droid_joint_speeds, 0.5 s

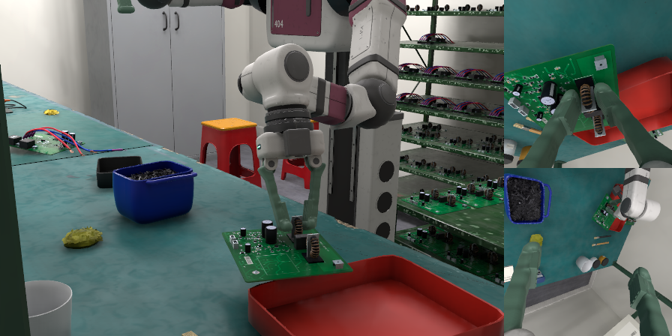R joints 83 8 51 -121 107 -138, 523 68 411, 0 64 -77, 0 77 64, 100. L joints 25 32 84 13 -102 68, 477 468 89, 12 32 -94, -93 37 0, 17. Torso joints 733. Camera 957 1053 367, -55 -79 -26, -82 57 0

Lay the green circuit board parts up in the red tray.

[0.00, 0.00, 0.00, 0.00, 0.00, 0.00, 0.00, 0.20, 0.41, -0.83, 0.28, 0.42, 0.04, 0.92, 0.000]
